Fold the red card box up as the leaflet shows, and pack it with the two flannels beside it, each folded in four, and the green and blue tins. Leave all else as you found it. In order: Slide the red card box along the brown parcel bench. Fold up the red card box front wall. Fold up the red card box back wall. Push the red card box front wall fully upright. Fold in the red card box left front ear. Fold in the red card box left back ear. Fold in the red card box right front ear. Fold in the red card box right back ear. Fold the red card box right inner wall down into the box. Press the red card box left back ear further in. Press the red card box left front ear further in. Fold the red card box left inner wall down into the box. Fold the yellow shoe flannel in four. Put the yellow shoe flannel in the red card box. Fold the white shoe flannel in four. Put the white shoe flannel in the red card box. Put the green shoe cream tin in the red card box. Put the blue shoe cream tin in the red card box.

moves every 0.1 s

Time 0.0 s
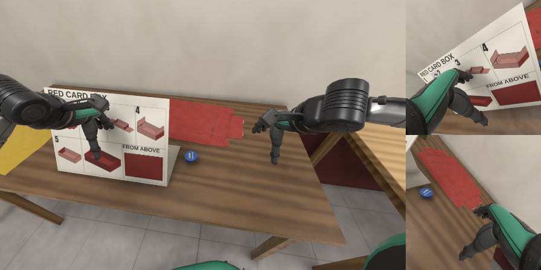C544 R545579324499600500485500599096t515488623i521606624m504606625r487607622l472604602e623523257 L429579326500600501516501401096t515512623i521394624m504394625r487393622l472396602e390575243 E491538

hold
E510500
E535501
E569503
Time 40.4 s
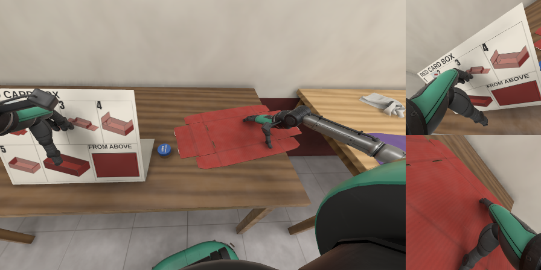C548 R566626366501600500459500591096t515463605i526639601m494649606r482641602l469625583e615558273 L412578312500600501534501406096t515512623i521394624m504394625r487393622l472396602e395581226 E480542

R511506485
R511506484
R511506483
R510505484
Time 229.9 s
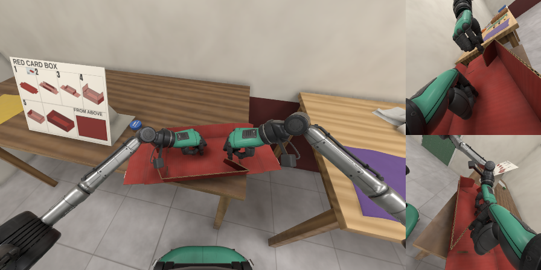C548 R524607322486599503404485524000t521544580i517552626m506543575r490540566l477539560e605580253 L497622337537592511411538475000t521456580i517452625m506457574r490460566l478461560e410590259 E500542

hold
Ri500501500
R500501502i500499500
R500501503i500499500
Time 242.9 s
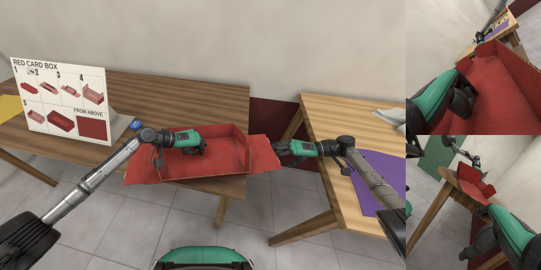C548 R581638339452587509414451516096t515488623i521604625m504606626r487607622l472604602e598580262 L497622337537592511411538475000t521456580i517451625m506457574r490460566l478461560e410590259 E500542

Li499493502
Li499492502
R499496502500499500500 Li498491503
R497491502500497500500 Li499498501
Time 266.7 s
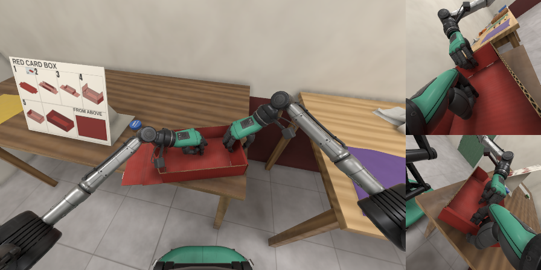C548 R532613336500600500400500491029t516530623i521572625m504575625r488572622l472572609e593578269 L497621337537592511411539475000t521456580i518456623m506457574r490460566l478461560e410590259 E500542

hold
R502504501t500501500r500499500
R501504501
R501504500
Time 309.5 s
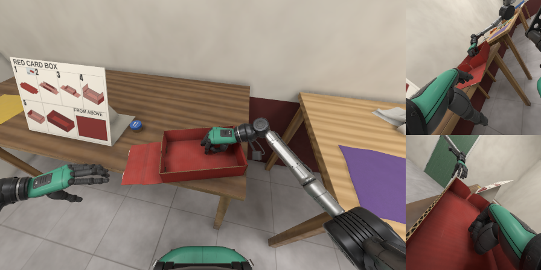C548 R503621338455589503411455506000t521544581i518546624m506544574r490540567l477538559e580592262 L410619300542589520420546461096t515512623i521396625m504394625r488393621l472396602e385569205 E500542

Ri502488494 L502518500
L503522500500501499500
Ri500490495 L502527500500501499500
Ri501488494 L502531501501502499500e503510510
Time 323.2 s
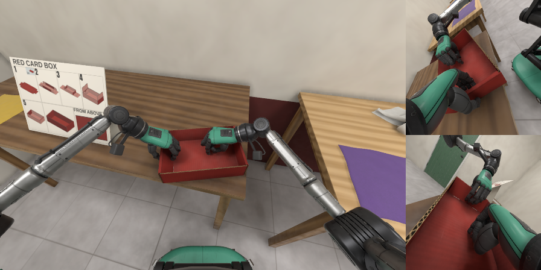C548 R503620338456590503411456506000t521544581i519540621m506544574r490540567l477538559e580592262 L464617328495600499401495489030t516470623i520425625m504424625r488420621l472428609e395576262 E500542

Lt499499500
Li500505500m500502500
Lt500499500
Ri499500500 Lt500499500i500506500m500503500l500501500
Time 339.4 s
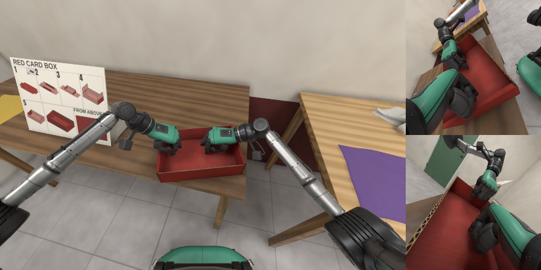C548 R503621338455589503411455506000t521544581i518545624m506544574r490540567l477538559e579592263 L470614332498600501401498489000t521455580i517452624m506457574r490460567l478462560e398577265 E500542

hold
R499509500i501489495
R500510499
Lt500504503
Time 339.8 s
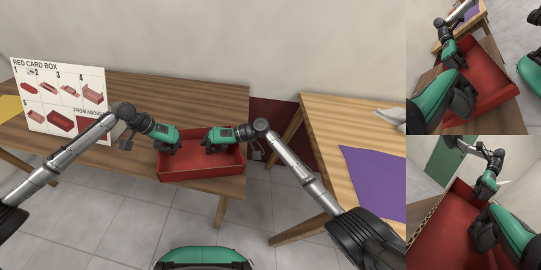C548 R503620338455589503411455506000t521544580i519541622m506544574r490540567l477538559e579592263 L470614332498600501401498489000t521456580i517452624m506457574r490460567l478462560e398577265 E500542

R500510501i501494497
hold
Ri501495497
L495506500499501497500
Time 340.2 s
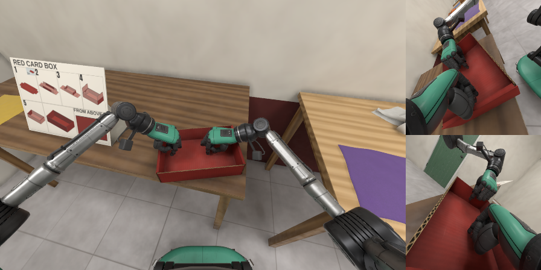C548 R503620338455589503411455506000t521544580i518541622m506544574r490540567l477538559e579592263 L470614332498600501401498489000t521456580i517452624m506457574r490460567l478462560e398577265 E500542

Ri500497498 L495497500499501496500
R500509501 L495485501499500496500e493494499
L496475501499499496500
L497471500499496495500t500501500
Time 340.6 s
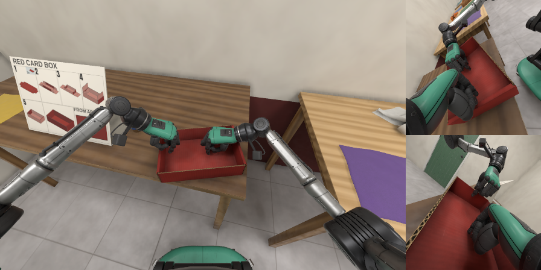C548 R503620338456590503411455506000t521544581i519540621m506544574r490540567l477538559e580592262 L469610331500600500401500489000t521459583i517452624m506457574r490460567l478462560e397575265 E500542

L498470499500493495500t500498498
L496472497501492495500
L495476496501492496500t500498498
L496484497500494497500
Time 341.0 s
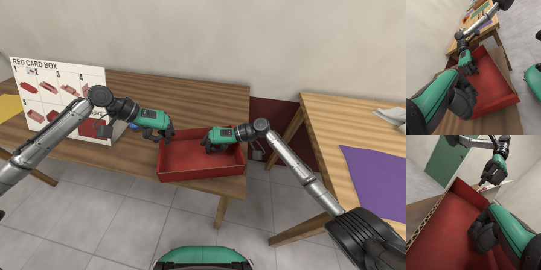C548 R503620338456590503411455506000t521544581i519540621m506544574r490540567l477538559e580592262 L467596329508600502403508478000t521457581i517452624m506457574r490460567l478462560e392572262 E500542

Ri500497499 L498493500
hold
hold
hold
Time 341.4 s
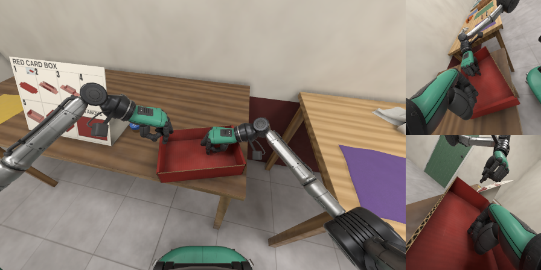C548 R503620338456590503411455506000t521544580i519540621m506544574r490540567l477538559e580592262 L467594329509600502403509476000t521456580i517452624m506457574r490460567l478462560e391572261 E500542

R500497500500501498500i500498499 L496500500500498500500
R499484500500502496500 L492499499500496500500
R497472501500502496500i499502501 L489497497500495499500
R499467500500502496500i499506503 L488496495500495499500
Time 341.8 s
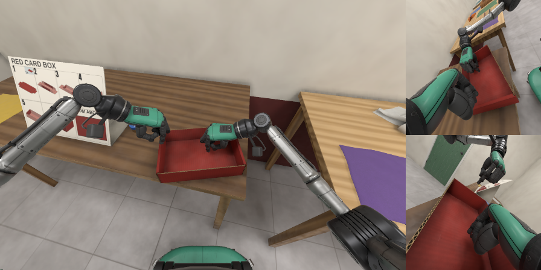C548 R503614337460592503409460508000t521544580i519540621m506544574r490540567l477538559e582590263 L464593328510599502405510471000t521456580i517452624m506457574r490460567l478462560e389570257 E500542

R501468499500504496500i499507503 L487496494500495499500
R504470498499506495500i499505502 L487497495500494499500
R515471498499509495500 L486496495500493500500
R527472497499512494500 L485496495501492500500
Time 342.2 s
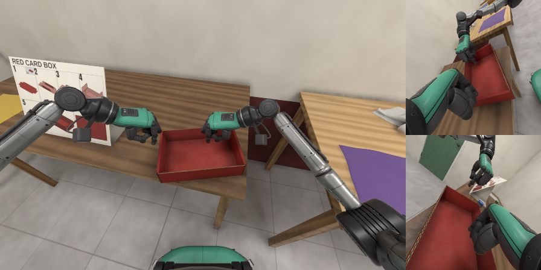C548 R506601337467594506407467517000t521544581i517547624m506544574r490540567l477538559e587587264 L458591326511599503408511463000t521456580i517452624m506457574r490460567l478462560e384567252 E500542

R537474495498513494500 L484496494501492499500
R542477494498513494500 L484495494500493499500
R543482493498513495500 L483495494500493499500
R541487492498513496500 L483495494500492499500
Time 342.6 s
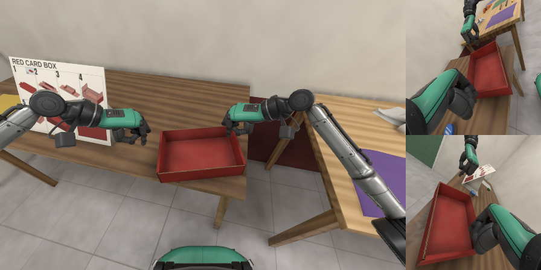C548 R524591334477597509410475536000t521544581i517548624m506544574r490540567l477538559e599582258 L451589323512599506413513453000t521456580i517452624m506457574r490460567l478462560e378561244 E500542

R539489490498512496500 L483495494500492499500
R538490488498511497500 L483495494500492499500
R538491486498510498500 L484496494500492499500
R537492485498510498500 L485496494501493500500e493480481
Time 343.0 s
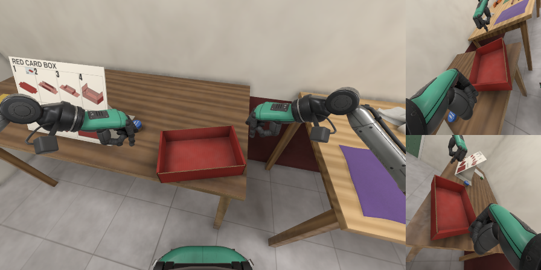C548 R539587330482598510416480550000t521544581i517548624m506544574r490540567l477538559e610576247 L445587321512599507418514444000t521456580i517452624m506457574r490460567l478462560e373549235 E500542

R535493485498510497500 L486496495501493500500
R534495484498509497500 L486496495500493499500
R532497484498508498500e509492470 L486496495500494499500
R530498485499508498500e503499472 L487497495500495500500
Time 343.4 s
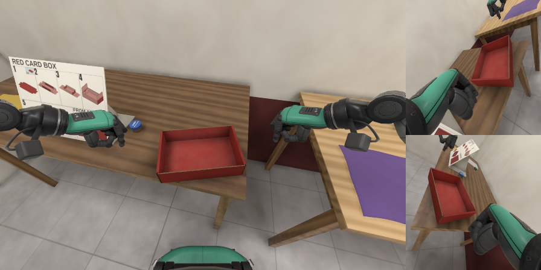C548 R554585323487599510423484562000t521544581i517548624m506544574r490540567l477538559e617570234 L439586319513599510425516436000t521456580i517452624m506457574r490460567l478462560e374554227 E500542

R527498486499508498500 L489497496500495500500
R523499487498506498500 L491498497500496500500
R514500492499503499500 L495498498500497500500
hold
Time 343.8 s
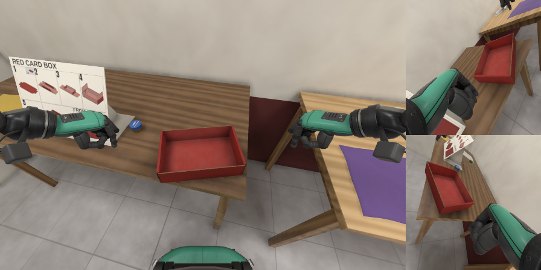C548 R566584317490599510430486570000t521544581i517548624m506544574r490540567l477538559e616572225 L435584318513599511430517431000t521456580i517452624m506457574r490460567l478462560e375559223 E500542

hold
R500500501
hold
L500500500
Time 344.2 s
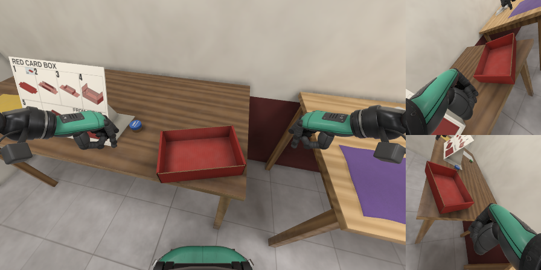C548 R566584317491599510430486570000t521544581i517548624m506544574r490540567l477538559e616572225 L435584318512599511430516431000t521456580i517452624m506457574r490460567l478462560e375558223 E500542

R500499499
L500499499
R500499499
hold
hold
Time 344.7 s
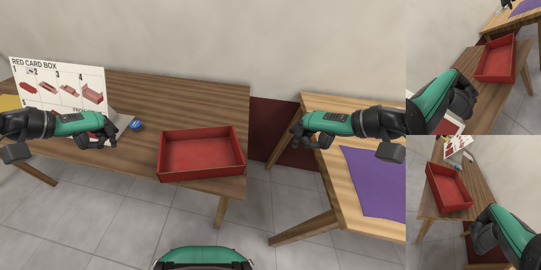C548 R566584317491599510430486570000t521544581i517548624m506544574r490540567l477538559e616572225 L435584317512599511430516431000t521456580i517452624m506457574r490460567l478462560e376559223 E500542

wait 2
B500503500
B501507499
B501510499
B501513499
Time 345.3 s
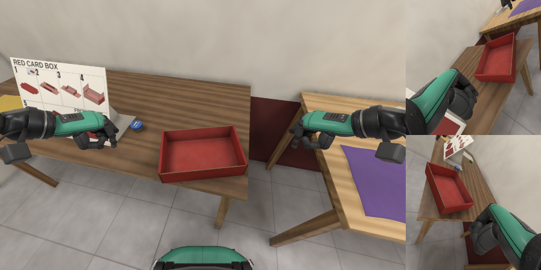C548 R566584317490599510430486570000t521544581i517548624m506544574r490540567l477538559e616572225 L435584317512599511430516431000t521456580i517452624m506457574r490460567l478462560e375559223 E500542

R499500500 B501516498
B501519498
B502523498
B502526498
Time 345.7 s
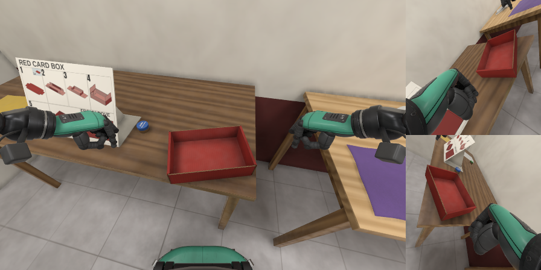C548 R566584317490599510430486570000t521544581i517548624m506544574r490540567l477538559e615572225 L434584317512599511430516431000t521456580i517452624m506457574r490460567l478462560e375559223 E500542

B502529497
B503532496
B503535496
B503537496
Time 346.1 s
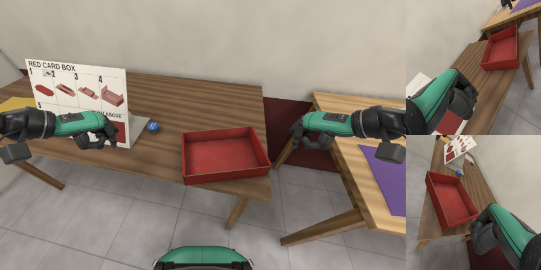C548 R566584317490599510430486570000t521544581i517548624m506544574r490540567l477538559e616572225 L435584317512599511430516431000t521456580i517452624m506457574r490460567l478462560e375559223 E500542

B503540496
B504543496
B504545496
B504547495
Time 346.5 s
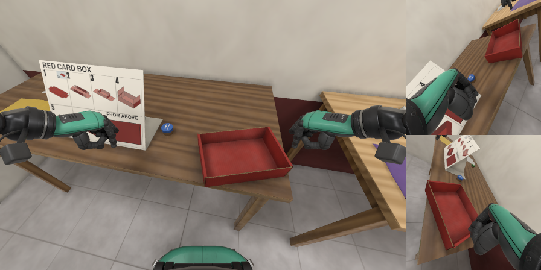C548 R566584317490599510430486570000t521544581i517548624m506544574r490540567l477538559e616572225 L435584317512599511430516431000t521456580i517452624m506457574r490460567l478462560e375559223 E500542

B504550495
B504553495
B504555494
B505556494
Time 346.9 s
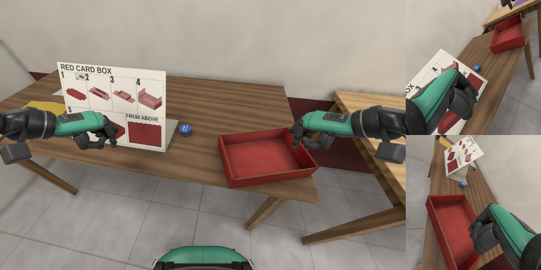C548 R566584317490599510430486570000t521544581i517548624m506544574r490540567l477538559e616572225 L435584317512599511430516431000t521456580i517452624m506457574r490460567l478462560e375559223 E500542

B505558494
B505560494
B505561494
B505562494
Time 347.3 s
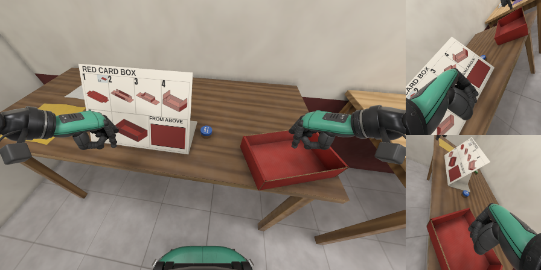C548 R566584317490599510430486570000t521544581i517548624m506544574r490540567l477538559e616572225 L435584317512599511430516431000t521456580i517452624m506457574r490460567l478462560e375559223 E500542

B505564493
B506565493
B506566493
B505566494
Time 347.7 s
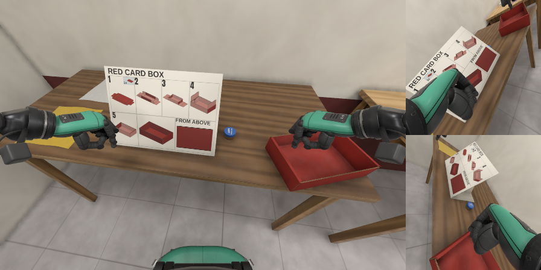C548 R566584317491599510430486570000t521544581i517548624m506544574r490540567l477538559e612572225 L435584317512599511430517431000t521456580i517452624m506457574r490460567l478462560e372559224 E500542

B505567493
B506567493
B506568493
B506568494
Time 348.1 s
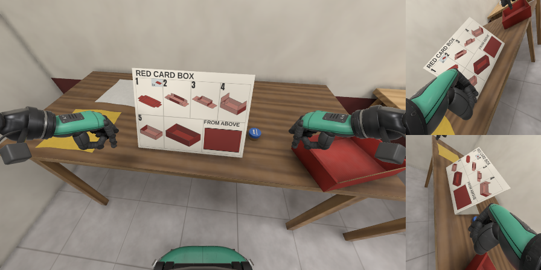C548 R566584317491599510430486570000t521544581i517548624m506544574r490540567l477538559e612572225 L435584317512599511430517431000t521456580i517452624m506457574r490460567l478462560e372559224 E500542

B505568493
B505567493
B506567493
B506567493
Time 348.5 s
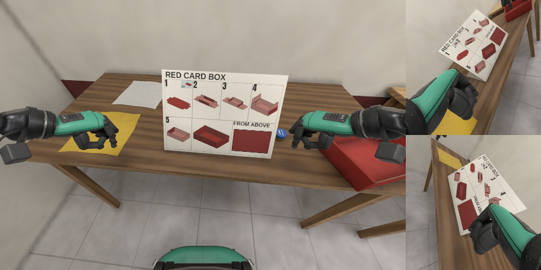C548 R566584317491599510430486570000t521544581i517548624m506544574r490540567l477538559e616572225 L435584317512599511430517431000t521456580i517452624m506457574r490460567l478462560e376559223 E500542

B505566493
B505565494
B506564494
B506563493
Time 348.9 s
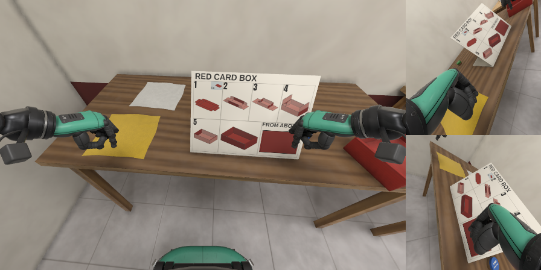C548 R566584317491599510430486570000t521544581i517548624m506544574r490540567l477538559e616572225 L435584317512599511430517431000t521456580i517452624m506457574r490460567l478462560e376559223 E500542

B505561493
B505560494
B505558495
B504556494
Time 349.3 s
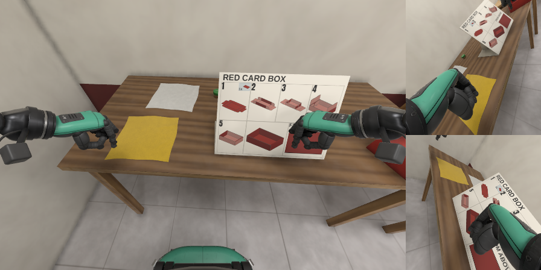C548 R566584317491599510430486570000t521544581i517548624m506544574r490540567l477538559e616572225 L435584317513599511430517431000t521456580i517452624m506457574r490460567l478462560e376559223 E500542

B504554494
B504553495
B504551495
B504548495
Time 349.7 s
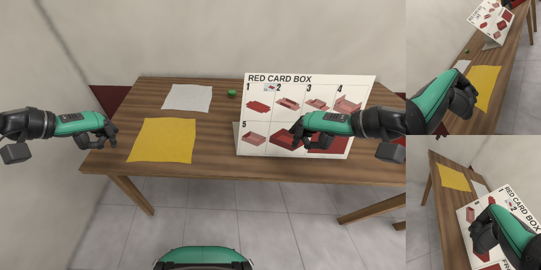C548 R566584317491599510430486570000t521544581i517548624m506544574r490540567l477538559e616572225 L435584317512599511430517431000t521456580i517452624m506457574r490460567l478462560e376559223 E500542

B504545495
B504543496
B503541496
B503538496
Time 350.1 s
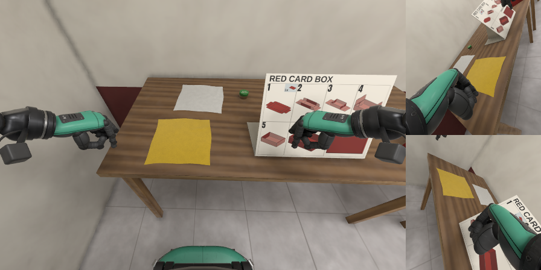C548 R566584317491599510430486570000t521544581i517548624m506544574r490540567l477538559e614572225 L435584317512599511430516431000t521456580i517452624m506457574r490460567l478462560e373559223 E500542

B503535496
B503532497
B502529497
B502526498
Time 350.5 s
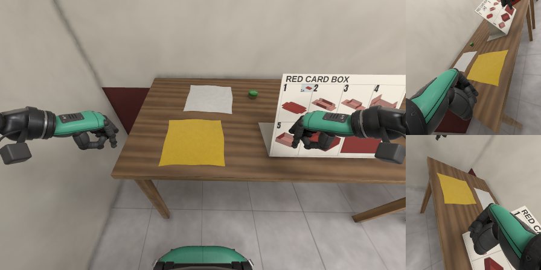C548 R566584317491599510430487570000t521544581i517548624m506544574r490540567l477538559e616572225 L435584317513599511430517431000t521456580i517452624m506457574r490460567l478462560e376559223 E500542

B502523498
B502519498
B501516498
B501513499
